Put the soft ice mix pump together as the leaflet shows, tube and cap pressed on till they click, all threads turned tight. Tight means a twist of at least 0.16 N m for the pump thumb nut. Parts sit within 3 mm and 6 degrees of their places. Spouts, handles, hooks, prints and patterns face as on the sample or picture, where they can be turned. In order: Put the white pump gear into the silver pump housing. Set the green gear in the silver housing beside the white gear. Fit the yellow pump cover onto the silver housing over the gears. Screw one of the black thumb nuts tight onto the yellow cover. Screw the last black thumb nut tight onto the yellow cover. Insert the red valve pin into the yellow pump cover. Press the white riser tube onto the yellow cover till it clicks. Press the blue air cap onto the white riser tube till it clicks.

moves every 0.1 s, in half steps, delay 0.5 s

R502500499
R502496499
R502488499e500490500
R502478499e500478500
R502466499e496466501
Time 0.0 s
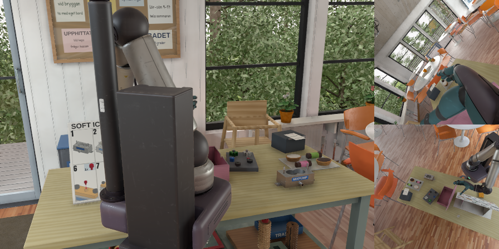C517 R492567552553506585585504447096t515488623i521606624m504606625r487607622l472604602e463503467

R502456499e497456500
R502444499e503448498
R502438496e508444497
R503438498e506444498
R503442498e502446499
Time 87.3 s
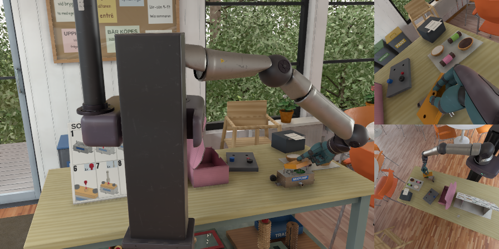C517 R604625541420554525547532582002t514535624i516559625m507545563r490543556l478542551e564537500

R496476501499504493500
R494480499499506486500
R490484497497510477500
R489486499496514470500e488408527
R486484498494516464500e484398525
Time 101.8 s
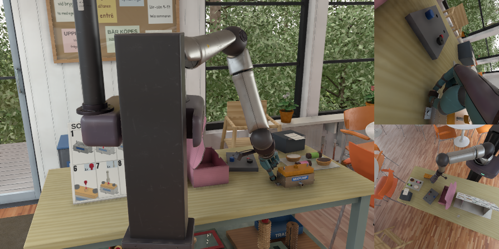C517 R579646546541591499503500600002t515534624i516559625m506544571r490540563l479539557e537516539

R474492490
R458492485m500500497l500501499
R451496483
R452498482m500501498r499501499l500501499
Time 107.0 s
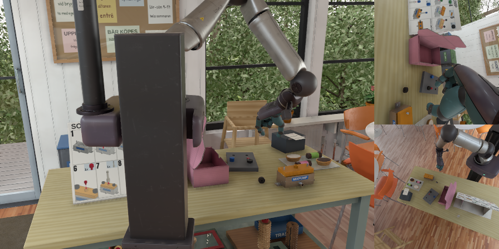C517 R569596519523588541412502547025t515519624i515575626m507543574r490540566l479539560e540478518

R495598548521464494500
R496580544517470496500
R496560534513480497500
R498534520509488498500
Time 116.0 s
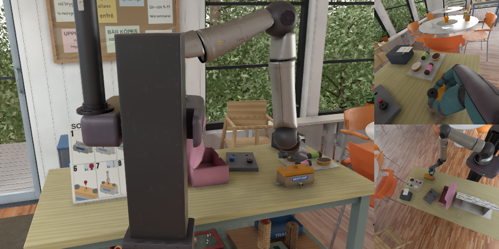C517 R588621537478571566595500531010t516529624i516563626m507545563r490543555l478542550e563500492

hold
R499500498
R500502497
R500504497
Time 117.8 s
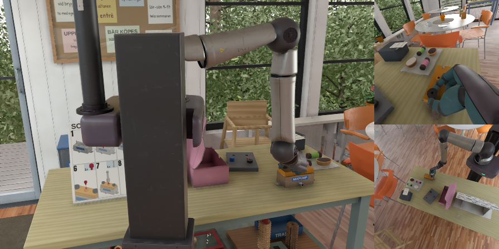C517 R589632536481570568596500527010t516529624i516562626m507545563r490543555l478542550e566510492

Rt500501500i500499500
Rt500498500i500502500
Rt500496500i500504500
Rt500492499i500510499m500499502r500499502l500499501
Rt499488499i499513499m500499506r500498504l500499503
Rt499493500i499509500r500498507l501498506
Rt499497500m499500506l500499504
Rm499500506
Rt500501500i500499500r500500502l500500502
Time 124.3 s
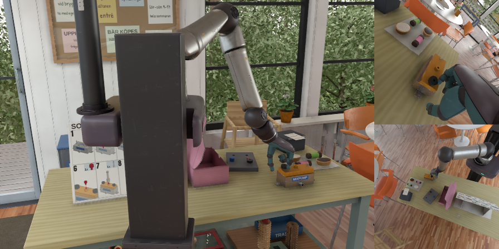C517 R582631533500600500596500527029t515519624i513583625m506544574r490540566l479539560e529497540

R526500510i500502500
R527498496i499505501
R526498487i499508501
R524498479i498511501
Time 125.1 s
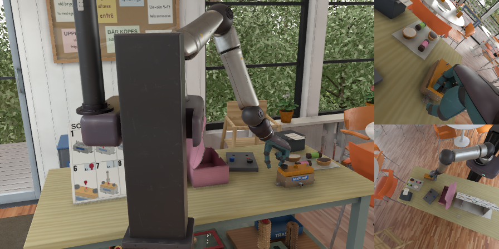C517 R581631540500600500596500527021t515519624i517565624m506544574r490540566l479539560e526498542

Ri498498500
Ri499497500
Ri500496500
R496498488i500495500
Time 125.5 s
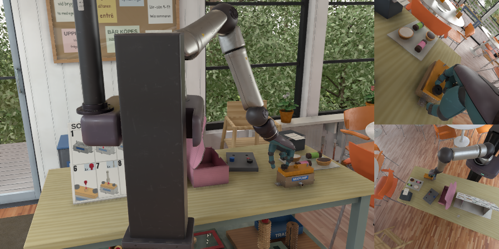C517 R585631539500600500596500528027t515519624i516578626m506544574r490540566l479539560e530497539

R494498479i500494500
R487500474i500493499
R479500476i501492499
R470500485i502491499
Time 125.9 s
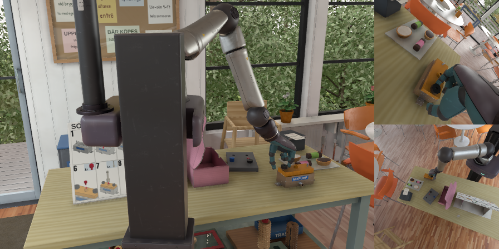C517 R585631537500600500596500527028t515519624i514580626m506544574r490540566l479539560e530498539

R466500496i502490499
R467500511i502489499e472502520
R472498522i502490499
R485498530i502496500
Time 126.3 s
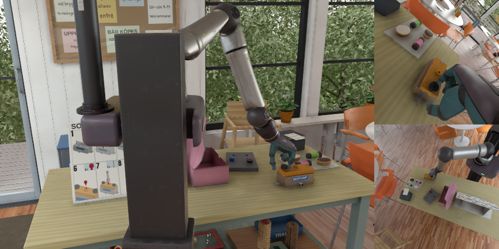C517 R585631535500600500596500527028t515519624i513580626m506544574r490540566l479539560e530497539

R497498528
R509500524i500502501
R517500518i499505501
R524498511i499507501
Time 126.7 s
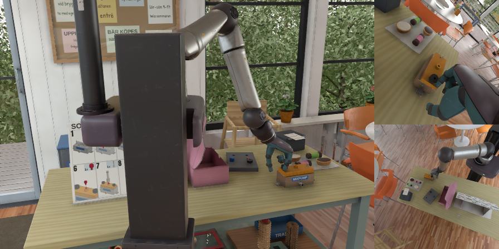C517 R580631533500600500597500526024t515519624i514572625m506543574r490540566l479539560e528497540

R528500500i499509501
R528500488i498510501
R525500477i498510501
Ri497510500
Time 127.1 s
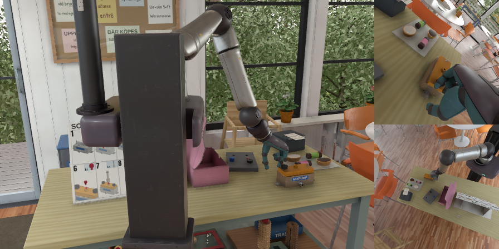C517 R578631537500600500596500527022t515519624i516568625m506544574r490540566l479539560e525498543

R508500478i497505500
hold
Ri499498500
Ri500496500
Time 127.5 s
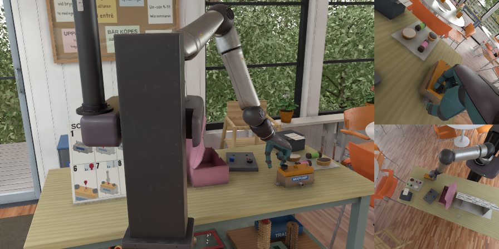C517 R582631540500600500596500528023t515519624i517569625m506544574r490540566l479539560e527498541

Ri500495499
Ri500494499
hold
Ri501493500
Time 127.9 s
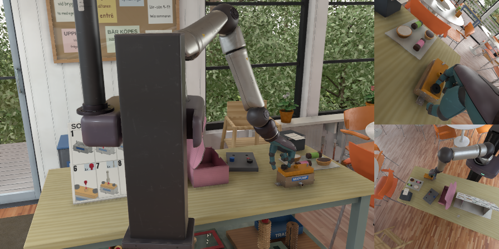C517 R585631537500600500596500527028t515519624i514581626m506544574r490540566l479539560e529498540

Ri501493500
R498498497i502492500
R497498492i501491499
R497500490i501491499
R494500487i501490499
R493500485
R490498485i501490499
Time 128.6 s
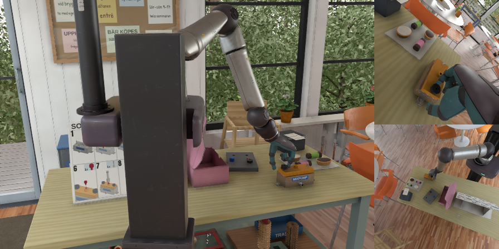C517 R585631537500600500596500527027t515519624i514578625m506544574r490540566l479539560e529498540

R487498487i501489499
R486500488
R484500490i502488499
R482500494
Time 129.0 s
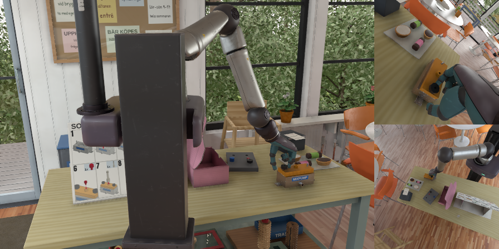C517 R585631536500600500596500527027t515519624i515577625m506544574r490540566l479539560e530498539

R482498497
R480498501
R483498504
R484498505i501499499
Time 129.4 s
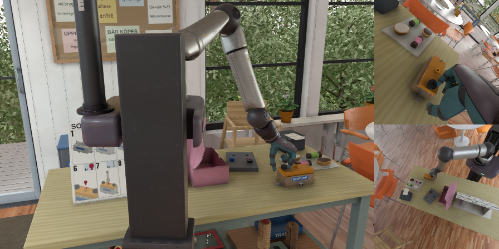C517 R585631533500600500596500527026t515519624i514576626m506544574r490540566l479539560e531498539

R485498504i500502500
R488500504i500505500
R488500504i500506501
R489500506i500507501
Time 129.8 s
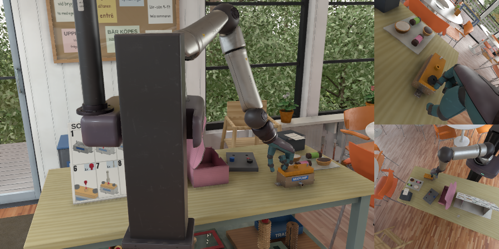C517 R582631532500600500596500527021t515519624i516566625m506544574r490540566l479539560e530498539

R491500507i499507501
R495500509i499507501
R496500511i499508501
R499500511
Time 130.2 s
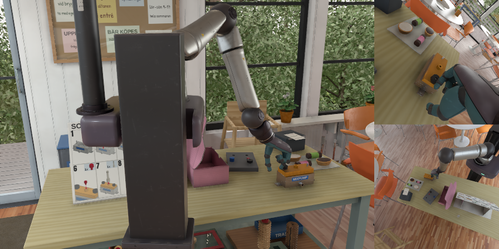C517 R580631533500600500596500527021t515519624i516567624m506544574r490540566l479539560e528497540

R500500513i500508501
R504500512i500508501
R506500511i499509501
R509498508i499509501
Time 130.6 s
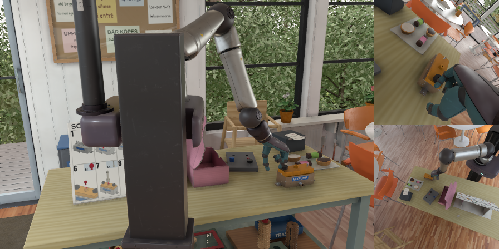C517 R578631535500600500596500527023t515519624i515570625m506544574r490540566l479539560e526498541

R511498507
R512498506i499509500
R515498503i498509500
R516498500
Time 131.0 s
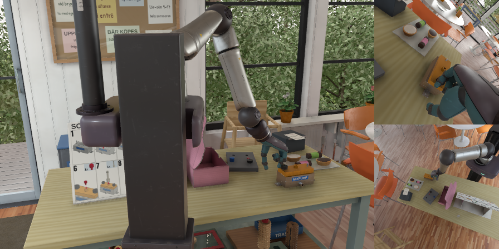C517 R578631537500600500596500527024t515519624i516572625m506544574r490540566l479539560e525498542

R516498498
R517498496i498505500
R518498493
R517498492
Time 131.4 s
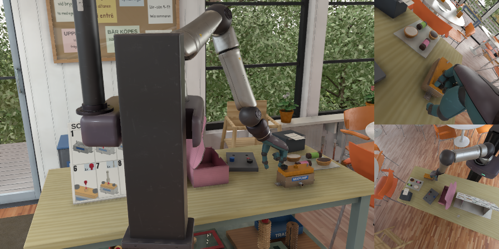C517 R579631539500600500596500528026t515519624i516575626m506544574r490540566l479539560e525498543

R514500489i498502500
R513498487i498501500
R513498484i498501500
R512498483i498500499
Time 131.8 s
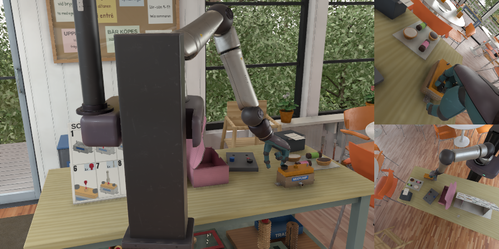C517 R581631540500600500596500528027t515519624i515578626m506544574r490540566l479539560e526498542

R512500480
R497498500500500500500
R494498499i497500500
hold
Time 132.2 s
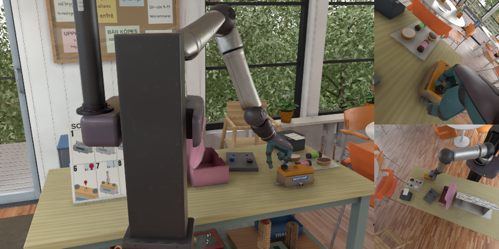C517 R583631540500600500596500528027t515519624i515577626m506544574r490540566l479539560e527498541

Ri498498500
hold
Ri499497500
R503498498t500501500i501498500
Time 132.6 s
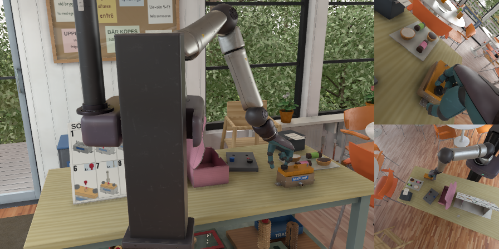C517 R584631540500600500596500529026t515519624i516576625m506544574r490540566l479539560e529498540

R508500507500504500500t501506499i502492499m500500499r500500499l500500499
R515500506t501512498i502487498m500500497r500500497l501500497
R524502491500502500500t501516497i502484497
R527502476499488498500t499497501i499502501m500500502r500500501l500500501
R521502475500462500500i499508502m500500502l500500502
R512500480500436500500i498513502m500500502
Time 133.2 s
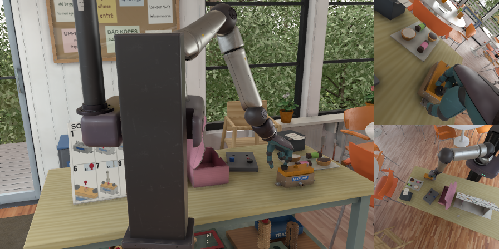C517 R583631540500600500596500529026t515519624i514577626m506544574r490540566l479539560e528498540

R508498484500422500500i498513502m500500501l500500501
R500498497500416500500i499503500e577492411
R497498500500414500500i500499500e565496418
R497498500501424502500i500497500
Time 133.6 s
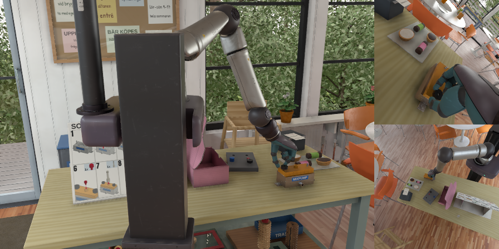C517 R587632540500600500595500532010t516528623i517563624m506543573r490540565l479539558e531498539

R498498497501452502500
hold
hold
R497498500502498499500
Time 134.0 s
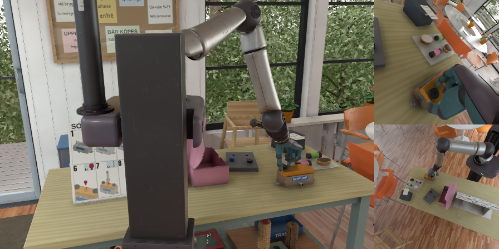C517 R589632538500600499576500565023t515521624i515576626m506543574r490540566l479539560e545496525

hold
hold
hold
Rt500505500i500493500
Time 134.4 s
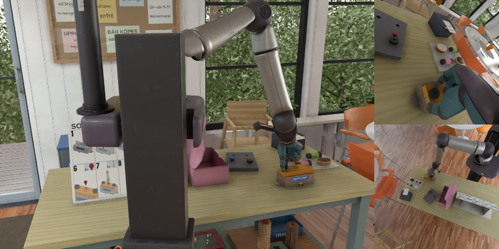C517 R588632538500600499550501587023t515521624i515573626m506543574r490540566l479539560e551496516

hold
Ri500493499
Rt500504500i500493499
Rt500504500i500494500
Rt500504500i500499500
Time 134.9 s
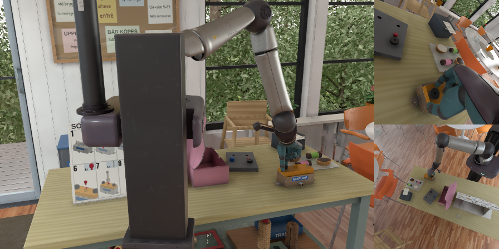C517 R588632538500600500549500587022t515521624i515573626m506543574r490540566l479539560e552496516

Rt500505500i500501500
R498498497t501511497i502486496m500500499r500500499l500500499
Rt503525491i505471489m500500497r500500497l501500498
Rt504532486i507464483l501500497
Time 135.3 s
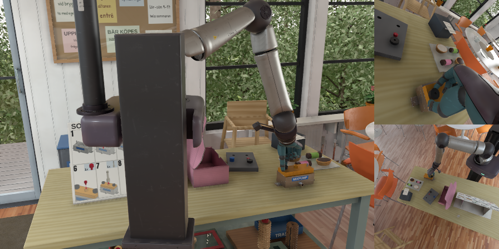C517 R588632538500600500549500587013t515526624i515566626m506543574r490540566l479539560e552496516

Rt503524491i505473489m500500497r500500497
Rt504527489i506470487m500500497r500500497l501500497
Rt505531486i507467484m500500497r500500497
Rt505534484i507463481m500500497r500500497l500500498
Rt506538481i508461478m500500497r500500497l500500498
Rm500500497l500500498
R499498498500508500500t506536483i507462479m500500497r500501497l500501498
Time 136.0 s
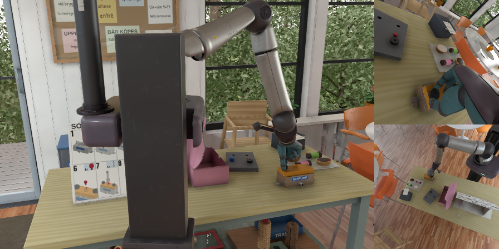C517 R588632538500600500549500587008t514530624i515563625m506543572r490540563l479539557e552496516

R499498498500528500500t505528488i506468485m500500497l500501498
R499496498500546500500t504524491i504472489m500500497
R498496497500558500500t505529488i505469486m500501498r499501499l500501499
R498498497500562500500t507533485i506466483
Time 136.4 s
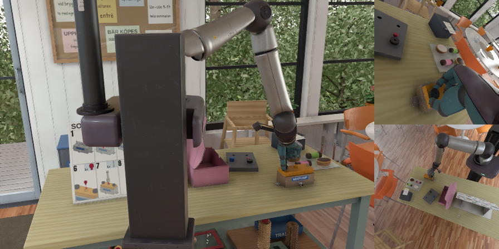C517 R588632538500600500549500587008t514531624i516563625m506544567r491540559l479539554e552497516

R498498497500562500500t509537483i505463480m500501499r499501499l500501499
R498498497500562500500t511538481i506461478r500502499l500501499
R498498497500562500500t512538481
R498496497497564500500t513538481
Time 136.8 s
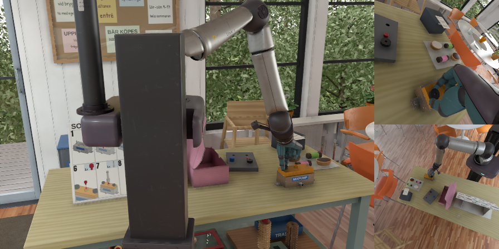C517 R588632538500600500563500577008t513530624i517563626m506544564r491541557l479540552e550496519

R499496496497564500500
R498498494497564500500t515538481
R498498494500564500500
R498498494500558500500t517538481
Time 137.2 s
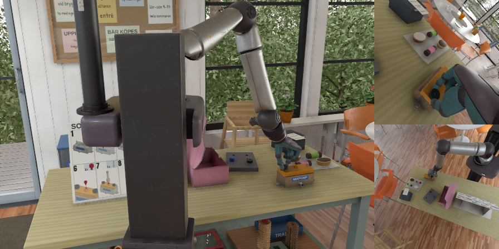C517 R588632538500600501587500549008t509531623i517563626m506545562r490542556l478541551e542496528

R498498494500546500500
R497498492498534501500t519539480i506462479
R498498491498526501500
R497498490498522501500
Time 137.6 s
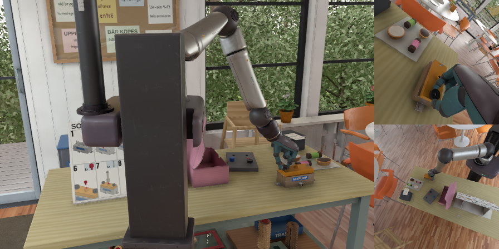C517 R588632539500600500598500519008t508531623i517562625m506545562r490543556l478542550e530499540

R495498491497522500500t519539480
R496498495497520500500
hold
Rt519539479
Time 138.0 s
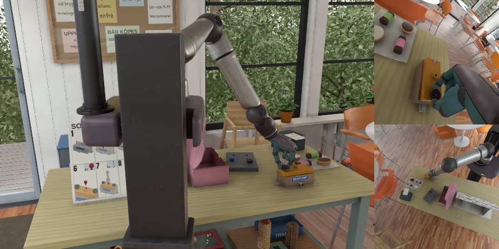C517 R589632539500600501600500490008t508531623i518562625m506545562r490543556l478542550e517504549

R496498495
hold
Rt521539479i507463479
Rt514525491i502476490
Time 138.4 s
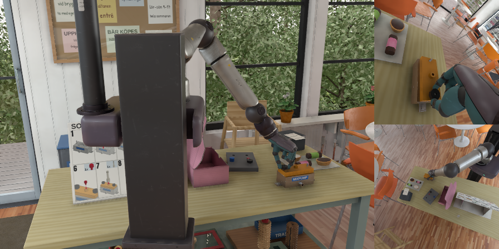C517 R589632538500600500597500477008t509531623i517562625m506545562r490543556l478542550e510509553

Rt502504499i500496499
Rt500498500i501502500
Rt501497500i502504500
Rt503492500i501507500m500500502r500499501l500499501
Rt504490501i499510500m500499506r500499502l500499503
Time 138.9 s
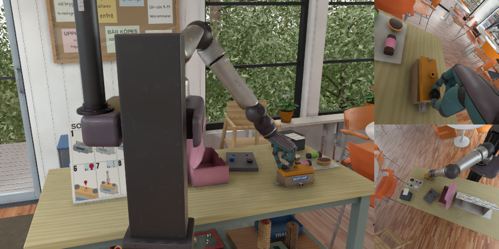C517 R589632538501600500597499476008t509531623i517562625m506545562r490543556l478542550e508511554

Rt504493501m500499508r500498506l501498506
Rt504497501i498503500m500499508r500499504l500500504
Rt503500500i499499500m500500506l500499502
Rr500498503l500500502
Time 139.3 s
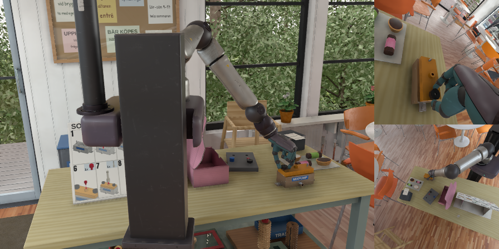C517 R588632538500600500597500475012t508529623i517566626m506545562r490543556l478542550e508510554

Rm500500502r500498504
hold
Rr500500502l501500502
Rr500501501
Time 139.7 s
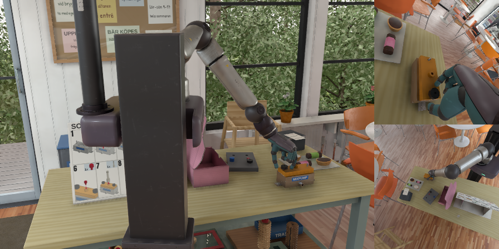C517 R588632538500600500597500475024t513520624i516575626m506544570r490541560l478540555e508511554

R499490498t500499500i499501499r500501501
R499470498503498500500i499501500r500501501l500500501
R497446500504492499500l500499501
R494422502510480500500
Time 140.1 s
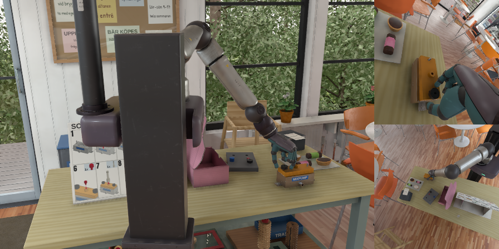C517 R588632538500600499597500475023t515521624i515573626m507543574r490539564l478540557e508511554

R487410513514470499500
R482404525516462498500
R470412542514458499500
R458422559513456500500
R447442575510456500500
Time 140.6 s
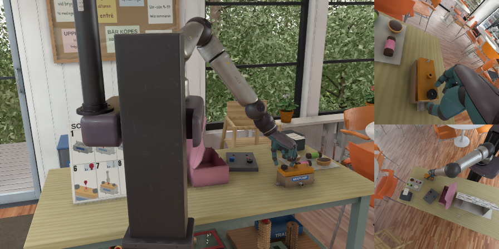C517 R588628538500600501597500477024t514520624i515574626m507543574r490540566l479539559e509506552

R440470589506456501500
R436500597501456502500
R438532595497456500500e486526527
R446556589495456497500e491548540
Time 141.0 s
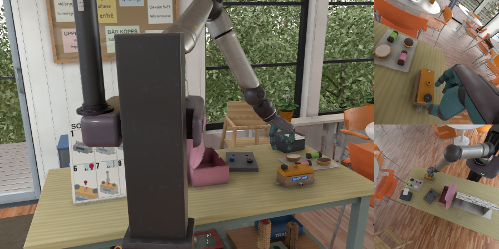C517 R585612542500600509600500497024t514520624i515575626m507543574r490540566l479539560e517483539

R455574575492456496500e497566548
R464584564491458495500e505574545
R473590550491460495500e508582542
R480586539489464493500e509580537
